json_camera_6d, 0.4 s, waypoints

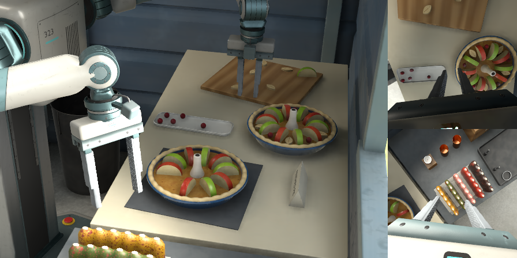R -152 126 1244, 8 92 38, -82 28 -50, 80. L 159 -110 1852, -2 86 51, 98 12 -16, 34. Base. Camera 958, 1 -86 -51
{"right": {"position": [-0.152, 0.126, 1.244], "rotation": [0.562, 0.268, -0.783, -0.823, 0.278, -0.496], "gripper": 0.080}, "left": {"position": [0.159, -0.110, 1.852], "rotation": [0.200, -0.492, 0.847, 0.980, 0.117, -0.163], "gripper": 0.034}, "base": [0.000, 0.000, 0.000]}

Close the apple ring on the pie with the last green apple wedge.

{"right": {"position": [-0.152, 0.126, 1.244], "rotation": [0.562, 0.269, -0.782, -0.823, 0.277, -0.496], "gripper": 0.080}, "left": {"position": [0.234, -0.161, 1.943], "rotation": [-0.279, -0.487, 0.828, 0.960, -0.130, 0.247], "gripper": 0.034}, "base": [0.000, 0.000, 0.000]}
